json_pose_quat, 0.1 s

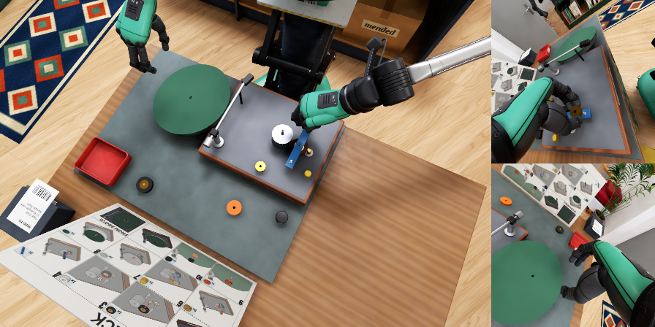R 442 -230 1050, 0 0 -100, 100 -8 0, 50, tips 15 14 124, 24 79 125, 6 79 125, -10 40 66, -22 39 60. L 423 150 967, 1 -1 -100, -27 96 -1, 16, tips 14 -28 124, 24 -59 125, 6 -60 126, -10 -43 56, -22 -41 51. Base. Camera 745 163 1588, -25 -18 -95, -40 92 -6
{"right": {"position": [0.442, -0.230, 1.050], "rotation": [0.003, 0.735, 0.678, -0.001], "gripper": 0.050, "thumb": [0.015, 0.014, 0.124], "index": [0.024, 0.079, 0.125], "middle": [0.006, 0.079, 0.125], "ring": [-0.010, 0.040, 0.066], "little": [-0.022, 0.039, 0.060]}, "left": {"position": [0.423, 0.150, 0.967], "rotation": [0.004, -0.136, 0.991, -0.005], "gripper": 0.016, "thumb": [0.014, -0.028, 0.124], "index": [0.024, -0.059, 0.125], "middle": [0.006, -0.060, 0.126], "ring": [-0.010, -0.043, 0.056], "little": [-0.022, -0.041, 0.051]}, "base": [0.000, 0.000, 0.000]}

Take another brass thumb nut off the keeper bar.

{"right": {"position": [0.442, -0.231, 1.050], "index": [0.024, 0.080, 0.125], "little": [-0.021, 0.039, 0.060]}, "left": {"position": [0.407, 0.130, 0.966], "rotation": [0.003, -0.094, 0.996, -0.003], "gripper": 0.002, "thumb": [0.016, -0.043, 0.120], "index": [0.022, -0.051, 0.122], "middle": [0.005, -0.051, 0.121], "ring": [-0.010, -0.042, 0.056]}}
